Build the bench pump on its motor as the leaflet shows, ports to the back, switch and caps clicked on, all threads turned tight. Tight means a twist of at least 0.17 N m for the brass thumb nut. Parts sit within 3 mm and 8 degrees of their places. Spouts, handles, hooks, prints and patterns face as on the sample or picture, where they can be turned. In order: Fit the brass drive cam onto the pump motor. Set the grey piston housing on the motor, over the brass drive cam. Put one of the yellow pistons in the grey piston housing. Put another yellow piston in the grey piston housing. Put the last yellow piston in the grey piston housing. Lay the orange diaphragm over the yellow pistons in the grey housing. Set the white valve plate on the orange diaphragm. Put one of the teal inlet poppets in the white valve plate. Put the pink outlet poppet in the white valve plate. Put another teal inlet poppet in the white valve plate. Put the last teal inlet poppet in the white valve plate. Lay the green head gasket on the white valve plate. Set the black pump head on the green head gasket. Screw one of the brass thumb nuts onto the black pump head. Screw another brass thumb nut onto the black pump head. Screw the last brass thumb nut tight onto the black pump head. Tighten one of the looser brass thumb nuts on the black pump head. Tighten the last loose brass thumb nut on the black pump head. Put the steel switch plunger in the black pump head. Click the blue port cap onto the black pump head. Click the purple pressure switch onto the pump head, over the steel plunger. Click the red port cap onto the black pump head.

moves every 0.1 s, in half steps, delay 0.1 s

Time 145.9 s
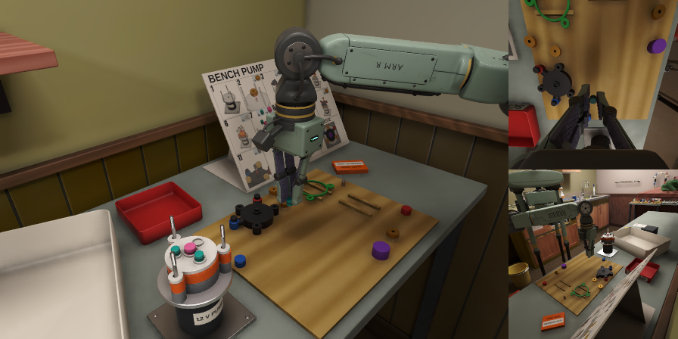C528 R510584380500600500566500425011e597534372

R423464420500502500500
R420466419
R424468421
R423470420
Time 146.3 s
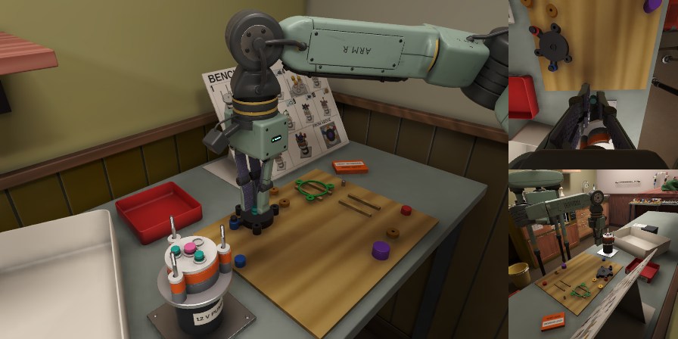C528 R494577363500600501566500425011e580528373

R430474425498502501500
R437478435
R457488457
R473494473
